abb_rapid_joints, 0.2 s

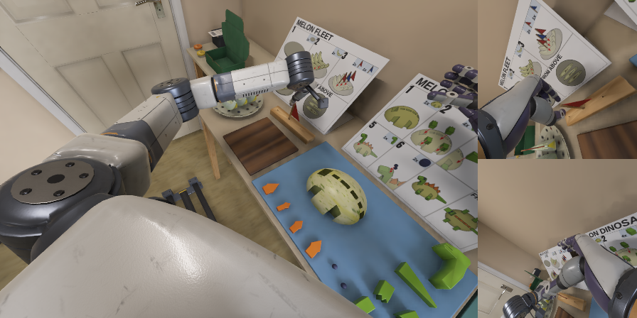R joints 36 46 -22 117 -127 34 -83, 600 -141 349, 30 95 -4, 95 -30 3, 96, tips 15 -12 123, 21 106 124, 4 106 125, -13 107 122, -28 104 102. L joints 69 30 -68 87 33 -73 28, 698 151 125, 19 30 -94, -94 34 -8, 9, tips 15 -30 125, 15 -64 126, 6 -44 74, -10 -40 66, -22 -39 59. Torso joints 620. Base. Camera 110 37 559, 48 30 -83, 53 -85 0
T_ROB_R: MoveAbsJ [35.6,46.2,-22.4,117.0,-126.9,33.8,-82.6], vmax, fine, tool0;
T_ROB_R: g_MoveTo 96.0;
T_ROB_R: Set_thumb [14.9,-12.0,123.1];
T_ROB_R: Set_index [21.1,105.6,124.2];
T_ROB_R: Set_middle [3.9,106.3,125.3];
T_ROB_R: Set_ring [-12.5,106.7,121.6];
T_ROB_R: Set_little [-28.1,104.4,102.2];
T_ROB_L: MoveAbsJ [68.8,29.8,-67.8,86.6,33.4,-72.7,28.2], vmax, fine, tool0;
T_ROB_L: g_MoveTo 9.3;
T_ROB_L: Set_thumb [14.9,-29.6,124.6];
T_ROB_L: Set_index [15.1,-63.7,125.7];
T_ROB_L: Set_middle [6.5,-44.0,74.3];
T_ROB_L: Set_ring [-9.6,-40.0,66.2];
T_ROB_L: Set_little [-21.6,-39.0,59.1];
Set_torso [619.7];
Set_base [0.0,0.0,0.0];

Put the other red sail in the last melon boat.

T_ROB_L: MoveAbsJ [67.2,29.7,-68.2,85.9,31.8,-71.1,28.9], vmax, fine, tool0;
T_ROB_L: Set_thumb [15.2,-29.7,124.5];
T_ROB_L: Set_index [14.9,-64.1,125.7];
T_ROB_L: Set_middle [6.5,-44.0,73.4];
T_ROB_L: Set_ring [-9.6,-40.0,66.3];
T_ROB_L: Set_little [-21.3,-38.8,58.4];
Set_base [0.1,0.1,0.0];
